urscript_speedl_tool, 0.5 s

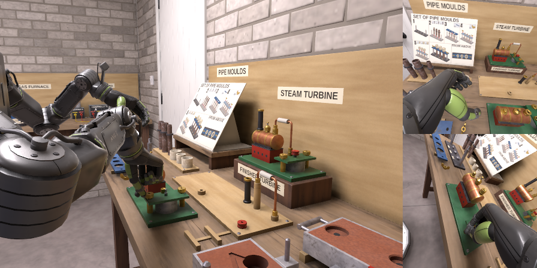R -155 281 699, 0 100 1, 34 -1 94, 0, tips 10 50 119, 20 39 117, 7 43 72, -10 40 65, -21 39 58. L -223 137 1003, 45 77 -46, -71 0 -71, 62, tips 15 -8 124, 21 -85 125, 4 -86 126, -13 -86 122, -28 -88 109. Camera 1196, 0 18 98, 100 1 0

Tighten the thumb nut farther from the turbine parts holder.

speedl(in_tool([-0.002, 0.003, 0.001, 0.00, 0.00, 0.00]), a=5) # right
rq_move(193) # right
set_thumb([0.000, -0.019, 0.002]) # right
set_index([0.000, 0.018, 0.002]) # right
set_middle([0.000, 0.000, 0.000]) # right
set_ring([0.000, 0.000, 0.000]) # right
set_little([0.000, 0.000, 0.000]) # right
speedl(in_tool([0.000, -0.004, 0.001, 0.00, 0.00, 0.00]), a=5) # left
rq_move(90) # left
set_thumb([0.000, 0.000, 0.000]) # left
set_index([0.000, 0.000, 0.000]) # left
set_middle([0.000, 0.000, 0.000]) # left
set_ring([0.000, 0.000, 0.000]) # left
set_little([0.000, 0.000, 0.000]) # left
